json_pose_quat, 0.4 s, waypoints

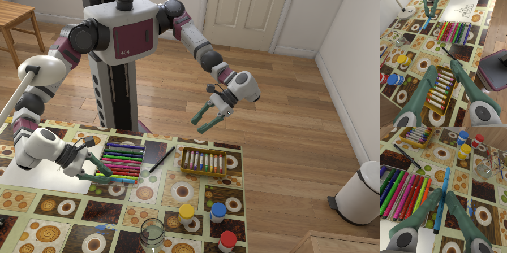R 512 -359 846, 51 57 -65, 75 -67 0, 9. L 553 -23 919, -16 -75 -64, -98 21 0, 30. Camera 1018 -537 1591, -50 51 -70, 64 77 10
{"right": {"position": [0.512, -0.359, 0.846], "rotation": [0.170, -0.827, -0.372, -0.385], "gripper": 0.009}, "left": {"position": [0.553, -0.023, 0.919], "rotation": [0.327, 0.571, -0.705, 0.266], "gripper": 0.030}}

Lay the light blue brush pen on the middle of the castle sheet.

{"right": {"position": [0.524, -0.210, 0.881], "rotation": [0.235, -0.752, -0.505, -0.353], "gripper": 0.000}}
